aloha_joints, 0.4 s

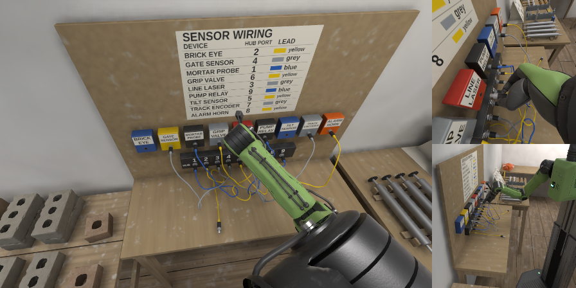R joints 8 35 114 -109 139, 474 -428 1073, 63 -11 -77, -52 -80 -31, 4, tips 16 34 124, 16 59 126, 7 46 62, -10 44 55. Torso joints 868. Base. Head -34 46. Camera 117 -46 1625, 58 -39 -72, -56 -83 0
[0.143, 0.605, 1.981, -1.911, 2.425, 0.04, 0.016, 0.034, 0.124, 0.016, 0.059, 0.126, 0.007, 0.046, 0.062, -0.010, 0.044, 0.055, 0.868, 0.000, 0.000, 0.000, -0.599, 0.800]

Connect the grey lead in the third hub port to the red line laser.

[0.170, 0.597, 1.921, -1.875, 2.411, 0.00, 0.018, 0.050, 0.119, 0.019, 0.041, 0.120, 0.007, 0.046, 0.062, -0.010, 0.044, 0.055, 0.868, 0.000, 0.000, 0.000, -0.599, 0.800]
